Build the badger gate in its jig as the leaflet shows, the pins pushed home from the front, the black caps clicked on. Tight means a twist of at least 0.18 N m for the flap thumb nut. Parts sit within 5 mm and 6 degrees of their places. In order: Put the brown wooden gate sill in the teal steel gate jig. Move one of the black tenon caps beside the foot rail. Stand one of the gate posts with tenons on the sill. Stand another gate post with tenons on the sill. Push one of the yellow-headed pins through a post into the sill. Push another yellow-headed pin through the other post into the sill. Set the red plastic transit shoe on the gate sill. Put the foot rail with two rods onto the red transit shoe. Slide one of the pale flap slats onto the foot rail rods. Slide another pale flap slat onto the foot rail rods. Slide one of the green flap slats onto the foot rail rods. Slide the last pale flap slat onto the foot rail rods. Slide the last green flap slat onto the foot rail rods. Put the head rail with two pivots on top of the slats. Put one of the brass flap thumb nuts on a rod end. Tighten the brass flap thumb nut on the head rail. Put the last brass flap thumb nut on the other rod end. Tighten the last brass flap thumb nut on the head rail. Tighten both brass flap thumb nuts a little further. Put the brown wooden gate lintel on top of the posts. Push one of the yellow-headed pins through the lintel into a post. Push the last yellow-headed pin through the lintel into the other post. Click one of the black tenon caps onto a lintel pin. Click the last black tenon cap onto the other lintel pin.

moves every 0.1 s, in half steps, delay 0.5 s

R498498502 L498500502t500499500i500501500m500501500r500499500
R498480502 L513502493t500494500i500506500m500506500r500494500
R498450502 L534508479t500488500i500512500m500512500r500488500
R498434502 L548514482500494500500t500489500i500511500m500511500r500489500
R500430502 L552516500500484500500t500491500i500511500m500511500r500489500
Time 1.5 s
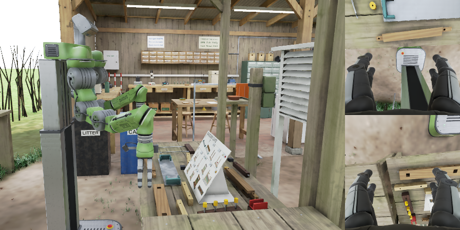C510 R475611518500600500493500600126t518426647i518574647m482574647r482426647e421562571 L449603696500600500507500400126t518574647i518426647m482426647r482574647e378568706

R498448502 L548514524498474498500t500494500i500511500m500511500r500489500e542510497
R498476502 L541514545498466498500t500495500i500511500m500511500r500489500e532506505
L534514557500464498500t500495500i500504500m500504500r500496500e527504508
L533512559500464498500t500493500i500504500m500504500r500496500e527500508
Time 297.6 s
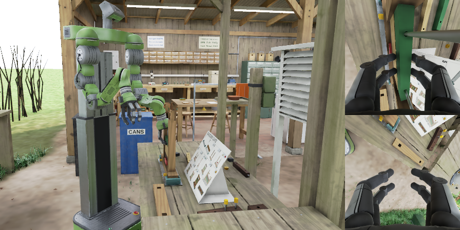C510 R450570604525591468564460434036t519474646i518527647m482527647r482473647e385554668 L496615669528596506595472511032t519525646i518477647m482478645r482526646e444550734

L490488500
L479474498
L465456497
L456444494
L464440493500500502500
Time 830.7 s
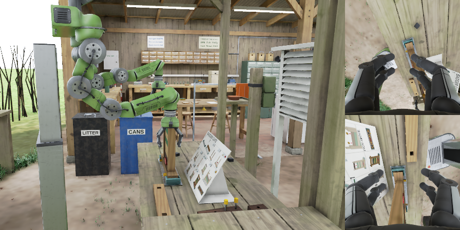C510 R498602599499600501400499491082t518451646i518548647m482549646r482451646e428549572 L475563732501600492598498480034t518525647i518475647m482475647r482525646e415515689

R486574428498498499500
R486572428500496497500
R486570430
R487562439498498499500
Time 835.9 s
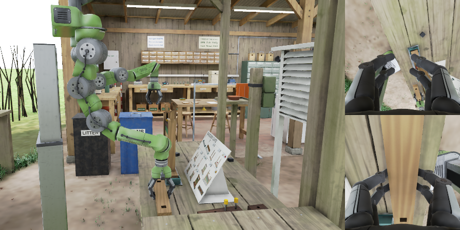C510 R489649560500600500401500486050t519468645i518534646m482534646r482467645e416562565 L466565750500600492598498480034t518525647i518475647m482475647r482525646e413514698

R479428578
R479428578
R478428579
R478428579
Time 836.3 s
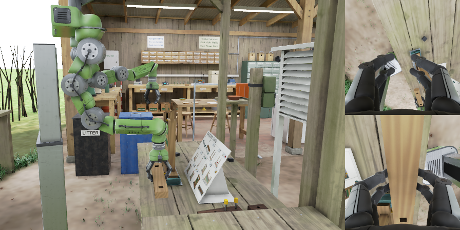C510 R485633576501600500401501486050t519468645i518534646m482534646r482467645e410559566 L464565757501600492598498480034t518525647i518475647m482475647r482525646e413512703

R479426578
R478426577
R479426578
R482426578
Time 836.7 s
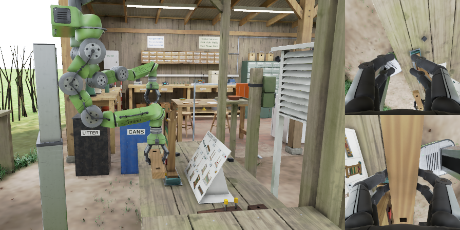C510 R481618592501600500401501486050t519468645i518534646m482534646r482467645e408557565 L464565756501600493598498480034t518525647i518475647m482475647r482525646e413512703

R484426579501498498500
R486424578
R489424578502500501500
R492424578
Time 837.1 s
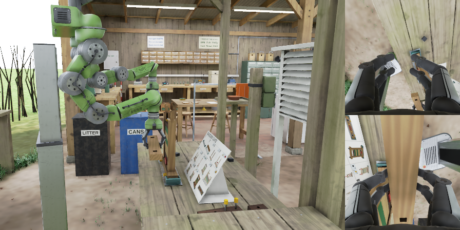C510 R476602610501600500401501486050t519468645i518534646m482534646r482467645e412553566 L464565756501600493598498480034t518525647i518475647m482475647r482525646e413512703

R498426577
R502426575
R503424574
R504422575
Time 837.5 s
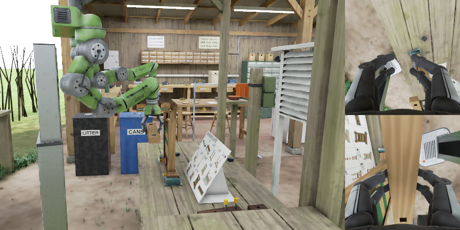C510 R474586627501600500401501485050t519468645i518534646m482534646r482467645e419547574 L464565756501600493598498480034t518525647i518475647m482475647r482525646e413512703

R506422576502500501500
R507426572
R507436559
R504450547
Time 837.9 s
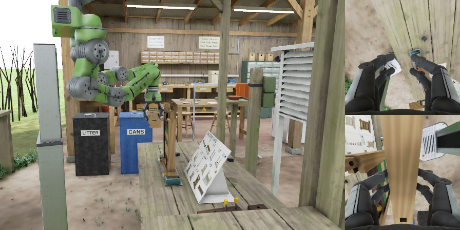C510 R474571645501600500401501485050t519468645i518534646m482534646r482467645e428536586 L464565756501600493598498480034t518525647i518475647m482475647r482525646e413512703

R501470524
Rt499547475i501436455m501437456r501562458
hold
hold
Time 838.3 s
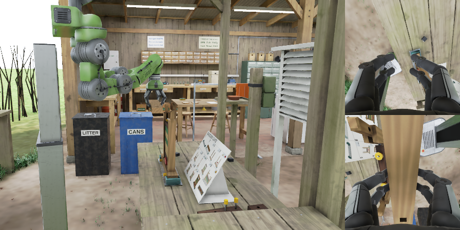C510 R476555662500600500401500485050t519468645i518534646m482534646r482467645e435522600 L464565757501600493598498480034t518525647i518475647m482475647r482525646e413513703

Ri501436455m501437456r501562458
Ri501436455m501437456r501562458
Ri501436455m501437456r501562458
R498496496i501436455m501437456r501562458
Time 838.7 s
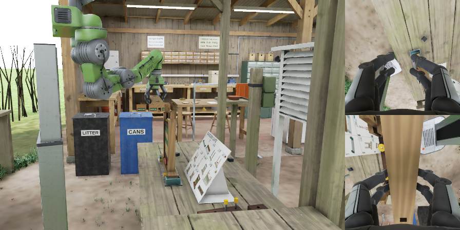C510 R476551667500600500401500485050t519468645i518534646m482534646r482467645e437516606 L464565757501600493598498480034t518525647i518475647m482475647r482525646e413513703

Ri501436455m501437456r501562458
Ri501436455m501437456r501562458
Ri501436455m501437456r501562458
Ri501436455m501437456r501562458
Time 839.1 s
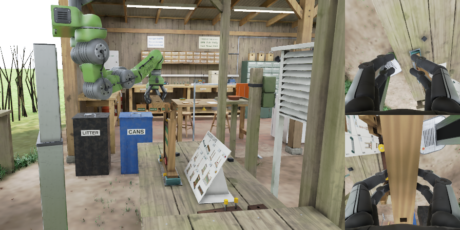C510 R477551667500600500401500485050t518468645i518534646m482534646r482467645e437516606 L464565756501600493598498480034t518525647i518475647m482475647r482525646e413512703

R505498497i501436455m501437456r501562458
R517498498i501436455m501437456r501562458
R530498501i501436455m501437456r501562458
R544498502i501436455m501437456r501562458
R549498503i501436455m501437456r501562458
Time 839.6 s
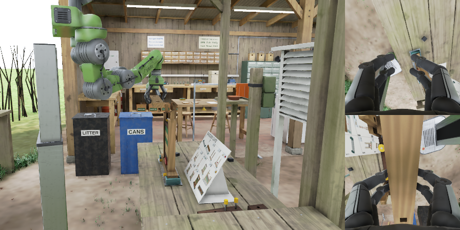C510 R476551666500600500401500485050t518468645i518534646m482534646r482467645e437516606 L464565756501600493598498480034t518525647i518475647m482475647r482525646e413512703

R549498503i501436455m501437456r501562458
R549500503500498500500i501436455m501437456r501562458
R546502503i501436455m501437455r501562458
R533506500i501436455m501437455r501562458
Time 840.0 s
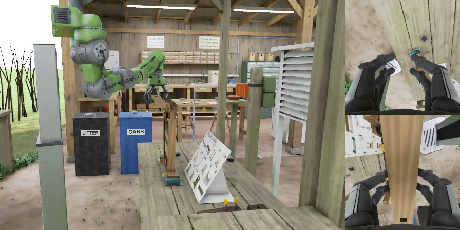C510 R480551667500600500401500485050t518468645i518534646m482534646r482467645e439516607 L464565756501600493598498480034t518525647i518475647m482475647r482525646e413512703

R515512497i501436455m501437455r501562458
R501512496i501436455m501437455r501562458
R498504496i501436455m501437455r501562458
Ri501436455m501437455r501562458
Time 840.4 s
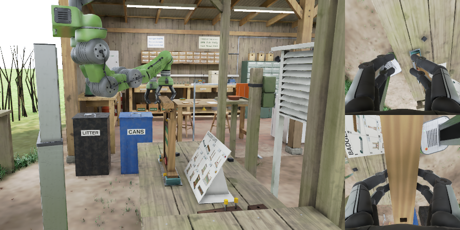C510 R492552668499600500401499485050t518468645i518534646m482534646r482467645e447515611 L464565756501600493598498480034t518525647i518475647m482475647r482525646e413513703

Ri501436455m501437455r501562458
Ri501436455m501437455r501562458
Ri501436455m501437455r501562458
Ri501436455m501437455r501562458
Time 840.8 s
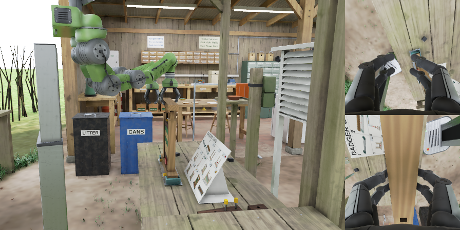C510 R497555669499600500401499484050t518468645i518534646m482534646r482467645e450516612 L464565756501600493598498480034t518525647i518475647m482475647r482525646e413513703

R497494495i501436455m501437455r501562458
Ri501436455m501437455r501562458
Ri501436455m501437455r501562458
Ri501436455m501437455r501562458
Ri501436455m501437455r501562458
Ri501436455m501437455r502562458
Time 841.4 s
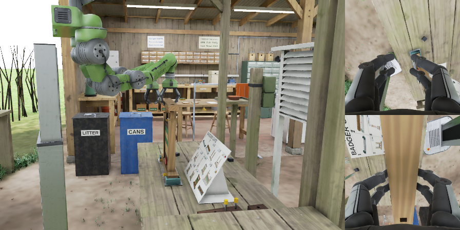C510 R497555669500600500401499484050t518468645i518534646m482534646r482467645e450517612 L464565756501600493598498480034t518525647i518475647m482475647r482525646e413513703

R498504496502502501500i501436455m501437455r502562458
R497510498i501436455m501437455r502562458
R497512498i501436455m501437455r502562458e503506502
R497508498i501436455m501437455r502562458e503500502
R498502496i501436455m501437455r502562458e503498502
R498498496i501436455m501437455r502562458e505498504
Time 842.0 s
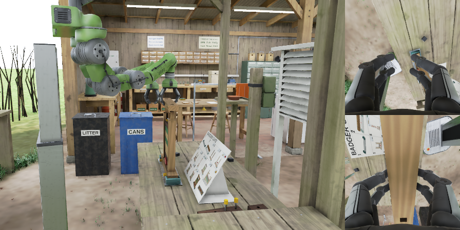C510 R496555669500600500401499484050t518468645i518534646m482534646r482467645e449517612 L464565756501600493598498480034t518525647i518475647m482475647r482525646e413513703

Ri501436455m501437455r502562458e505498504
Ri501436455m501437455r502562458
R498496496i501436455m502437455r502562458
R498502496i502436455m502437455r502562458
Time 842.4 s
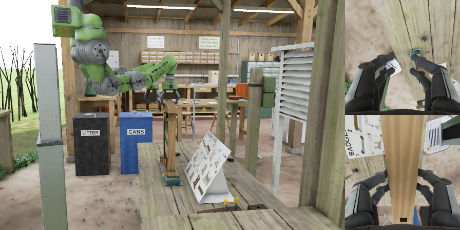C510 R496558669499600500401499485050t518468645i518534646m482534646r482467645e449518612 L464565756501600493598498480034t518525647i518475647m482475647r482525646e413512703

R498510496i502436455m502437455r502562458e502500501 Le503502502
R498518496i502436455m502437455r502562458e502504501
R498522496i502436455m502437455r502562459e502510501
R498524496i502436455m502437455r502562459e500512500
R498524496i502436455m502437455r502562458
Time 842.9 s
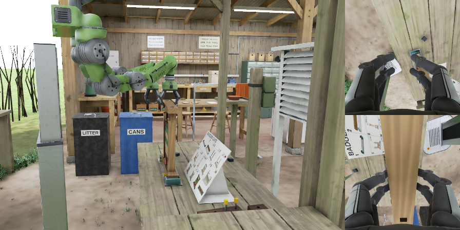C510 R496558669499600500401499485050t518468645i518534646m482534646r482467645e449519612 L464565756501600493598498480034t518525647i518475647m482475647r482525646e413512703

R497526495i502436455m502437455r502562458
R498522496i502436455m502437455r502562459
R498514496i502436455m502437455r502562459
R498508496i502436455m502437455r502562459
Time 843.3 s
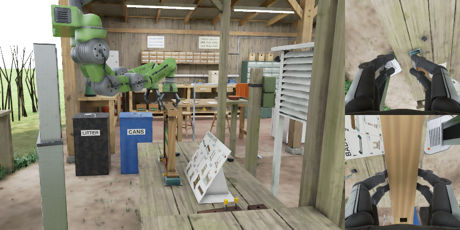C510 R496563669499600500401499485050t518468645i518534646m482534646r482467646e449521611 L464565756501600493598498480034t518525647i518475647m482475647r482525646e413513703

R498502496i502436455m502437455r502562459
R498500496i502436455m502437455r502562459
Ri502436455m502437455r502562459
Ri502436455m502437455r502562458
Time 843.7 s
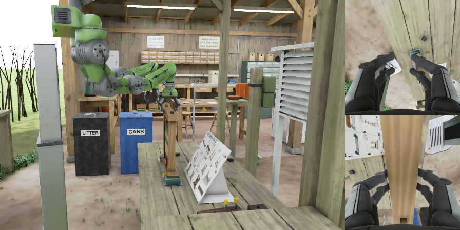C510 R496569669499600500401499485050t518468645i518534646m482534646r482467646e448524611 L464565756501600493598498480034t518525647i518475647m482475647r482525646e413513703

R498502496t500538484i502446471m502446471r502552473
Rt500514497i501478495m501479495r501520496
Rt500499500i500500501m500500501r500500501
Rt500499500i500501500m500501500r500499500
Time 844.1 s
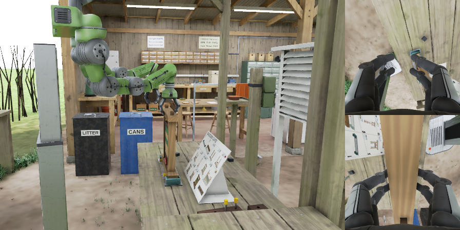C510 R496570669499600500401499485050t518468645i518534646m482534646r482467646e448525610 L464565756501600493598498480034t518525647i518475647m482475647r482525646e413513703

Rt500499500i500501500m500501500r500499500
Rt500499500i500501500m500501500r500499500
Rt500495500i500504500m500504500r500495500
Rt500491501i500508500m500508500r500491500
Rt500493501i500506500m500507500r500493500
Rm500504500
R498496496m500501500r500499500
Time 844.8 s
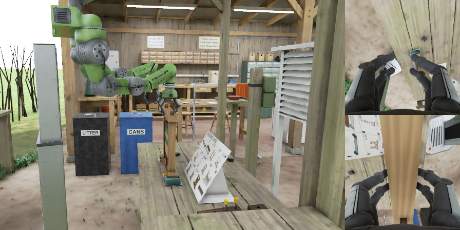C510 R496570669499600500401499485056t518465646i518537647m482536646r482464646e448525610 L464565756501600493598498480034t518525647i518475647m482475647r482525646e413513703

R500484497
R500466497
R501442496
R503426490501504498500
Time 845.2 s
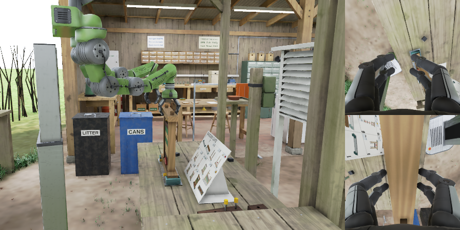C510 R496571669499600500401499485070t518457647i518543647m482543647r482457646e448525610 L464565756501600493598498480034t518525647i518475647m482475647r482525646e413513703

R519436469504512495500
R536460445508522493500
R551480426509530492500
R557490418507532491500e507508452 Le503502502
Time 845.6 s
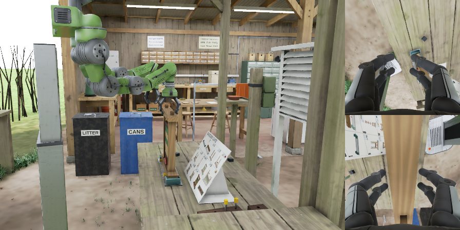C510 R496567669499600501401499485071t518456647i518543647m482544647r482457646e449523611 L464565756501600493598498480034t518525647i518475647m482475647r482525646e413513703

R559494416507534491500
R557494418509534489500
R554498415509534489500
R553498414509534489500
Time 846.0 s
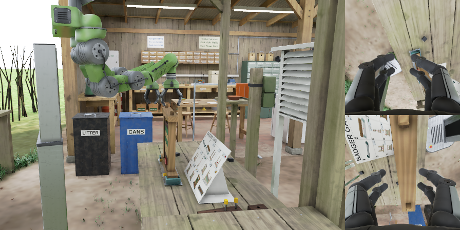C510 R501555663502600504400503494071t518456647i518544647m482544647r482457646e449518607 L464565757501600492598498480034t518525647i518475647m482475647r482525646e413513703

R553500414509534489500
R553502414509534489500
R553502414509532489500
R553502414510534487500
